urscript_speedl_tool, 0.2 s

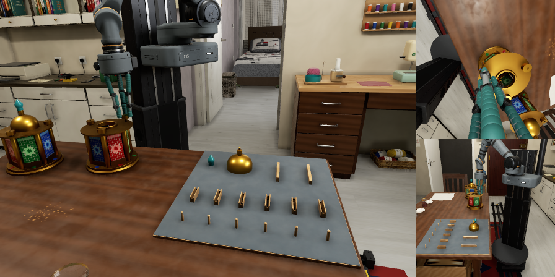R -298 261 915, 3 100 -2, 20 -3 -98, 24. Base. Camera 430, -1 37 93, 100 4 0

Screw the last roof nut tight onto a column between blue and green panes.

speedl(in_tool([-0.001, -0.005, 0.024, 0.02, 0.02, -0.18]), a=5)
rq_move(223)
set_base([0.000, 0.000, 0.00])
